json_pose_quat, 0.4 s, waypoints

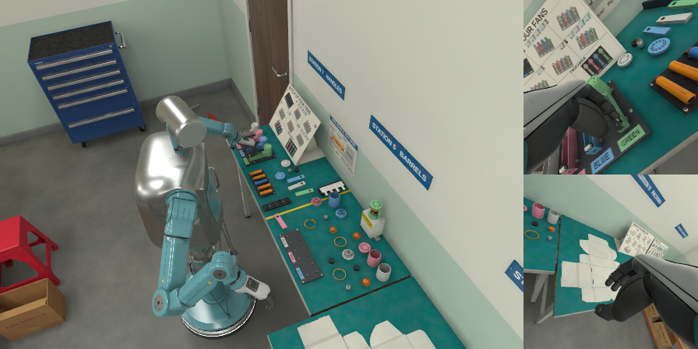R 287 -521 330, 1 0 -100, 91 -42 1, 38, tips 15 20 125, 21 73 125, 4 73 125. L 297 513 50, -1 -3 -100, -97 -23 2, 3, tips 15 -37 124, 21 -54 125, 5 -55 125. Base. Camera 324 -1121 1536, 1 70 -71, 99 -9 -7
{"right": {"position": [0.287, -0.521, 0.330], "rotation": [0.001, 0.843, 0.537, 0.004], "gripper": 0.038, "thumb": [0.015, 0.020, 0.125], "index": [0.021, 0.073, 0.125], "middle": [0.004, 0.073, 0.125]}, "left": {"position": [0.297, 0.513, 0.050], "rotation": [0.015, 0.784, -0.620, 0.003], "gripper": 0.003, "thumb": [0.015, -0.037, 0.124], "index": [0.021, -0.054, 0.125], "middle": [0.005, -0.055, 0.125]}, "base": [0.000, 0.000, 0.000]}

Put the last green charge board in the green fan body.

{"right": {"position": [0.288, -0.521, 0.331], "thumb": [0.015, 0.019, 0.125], "middle": [0.004, 0.074, 0.126]}, "left": {"position": [0.296, 0.514, 0.051], "rotation": [0.016, 0.784, -0.620, 0.002], "gripper": 0.000, "thumb": [0.016, -0.048, 0.121], "index": [0.020, -0.047, 0.123], "middle": [0.005, -0.053, 0.124]}}
